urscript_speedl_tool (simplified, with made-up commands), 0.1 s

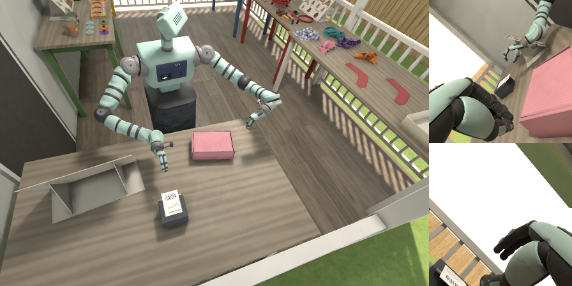R -169 894 516, 29 50 -82, 17 -87 -47, 33, tips 13 17 104, 18 63 105, 3 63 105. L 254 870 793, -32 90 -28, 67 43 61, 0, tips 12 -34 104, 18 -42 105, 3 -41 105. Base. Camera 1839, 6 79 61, 100 -7 0

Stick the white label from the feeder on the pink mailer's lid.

right: speedl(in_tool([-0.026, -0.028, 0.173, 0.00, 0.00, 0.00]), a=5)
right: rq_move(149)
right: set_thumb([0.000, 0.000, 0.000])
right: set_index([0.000, 0.000, 0.000])
right: set_middle([0.000, 0.000, 0.000])
left: speedl(in_tool([0.000, 0.000, 0.000, 0.00, 0.00, 0.00]), a=5)
left: rq_move(254)
left: set_thumb([0.000, 0.000, 0.000])
left: set_index([0.000, 0.000, 0.000])
left: set_middle([0.000, 0.000, 0.000])
set_base([0.000, 0.000, 0.00])
